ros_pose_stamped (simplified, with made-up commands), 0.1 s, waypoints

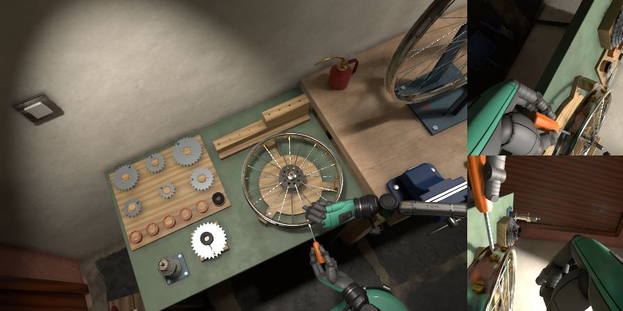R 554 -23 147, 83 36 -42, -25 92 31, 0, tips 21 44 80, 18 46 124, 6 44 75, -10 40 66, -23 39 60. L 442 10 58, 94 -28 18, -29 -43 86, 11, tips 16 -32 124, 24 -58 125, 7 -58 125, -10 -43 56, -22 -41 51. Base. Camera 387 207 1181, 39 -13 -91, -54 -83 -11
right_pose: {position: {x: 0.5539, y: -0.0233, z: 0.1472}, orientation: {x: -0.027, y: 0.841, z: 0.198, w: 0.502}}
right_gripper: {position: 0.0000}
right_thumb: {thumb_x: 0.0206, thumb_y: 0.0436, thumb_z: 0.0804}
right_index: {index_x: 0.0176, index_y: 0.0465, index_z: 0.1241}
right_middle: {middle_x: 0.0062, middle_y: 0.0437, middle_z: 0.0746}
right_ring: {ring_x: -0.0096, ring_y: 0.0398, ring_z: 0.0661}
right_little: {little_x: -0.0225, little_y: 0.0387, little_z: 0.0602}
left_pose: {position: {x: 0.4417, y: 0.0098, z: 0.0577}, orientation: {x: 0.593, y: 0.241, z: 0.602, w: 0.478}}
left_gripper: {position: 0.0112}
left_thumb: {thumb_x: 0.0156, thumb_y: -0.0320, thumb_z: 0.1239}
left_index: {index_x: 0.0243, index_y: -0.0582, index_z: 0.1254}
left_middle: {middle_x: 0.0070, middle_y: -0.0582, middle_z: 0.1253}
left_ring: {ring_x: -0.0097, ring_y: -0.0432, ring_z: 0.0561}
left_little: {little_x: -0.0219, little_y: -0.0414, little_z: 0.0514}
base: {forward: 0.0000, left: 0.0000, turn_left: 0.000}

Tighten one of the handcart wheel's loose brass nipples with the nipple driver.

right_pose: {position: {x: 0.5538, y: -0.0231, z: 0.1473}, orientation: {x: -0.028, y: 0.841, z: 0.199, w: 0.502}}
right_thumb: {thumb_x: 0.0206, thumb_y: 0.0437, thumb_z: 0.0799}
right_index: {index_x: 0.0171, index_y: 0.0471, index_z: 0.1239}
right_middle: {middle_x: 0.0062, middle_y: 0.0437, middle_z: 0.0745}
right_ring: {ring_x: -0.0097, ring_y: 0.0400, ring_z: 0.0667}
right_little: {little_x: -0.0225, little_y: 0.0387, little_z: 0.0601}
left_pose: {position: {x: 0.4377, y: 0.0105, z: 0.0567}, orientation: {x: 0.597, y: 0.224, z: 0.615, w: 0.463}}
left_gripper: {position: 0.0000}
left_thumb: {thumb_x: 0.0170, thumb_y: -0.0520, thumb_z: 0.1166}
left_index: {index_x: 0.0212, index_y: -0.0467, index_z: 0.1207}
left_middle: {middle_x: 0.0058, middle_y: -0.0501, middle_z: 0.1220}
left_ring: {ring_x: -0.0098, ring_y: -0.0434, ring_z: 0.0560}
left_little: {little_x: -0.0216, little_y: -0.0414, little_z: 0.0514}
base: {forward: -0.0001, left: -0.0001, turn_left: 0.000}
